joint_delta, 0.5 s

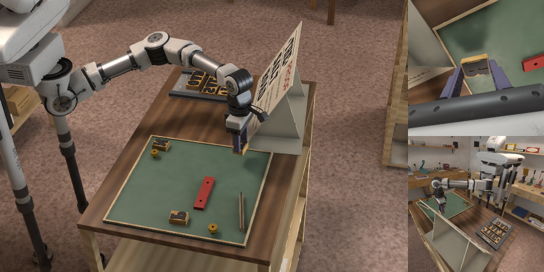R joints -42 104 90 78 76 92 -27, 837 25 83, 1 -1 -100, -14 -99 0, 49. Torso joints 611. Base. Camera 1181 -1363 1226, -25 75 -61, 96 28 -5

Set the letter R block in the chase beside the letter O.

R245479425763504515774491 T502 B500500500
